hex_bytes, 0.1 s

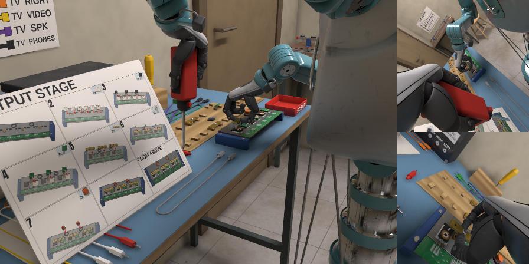R 113 403 1066, -5 100 3, -85 -5 52, 2, tips 18 34 106, 19 58 108, 7 44 66. L -25 206 800, -15 99 9, -51 0 -86, 34, tips 5 -15 123, 25 -61 125, 7 -67 126. Base. Camera 453, 0 37 93, 100 1 0

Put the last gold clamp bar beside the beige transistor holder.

7FE7FB7FC800800800FFF800800800800800800800800800800800800800800800CBD800800800800800800800800800800800800
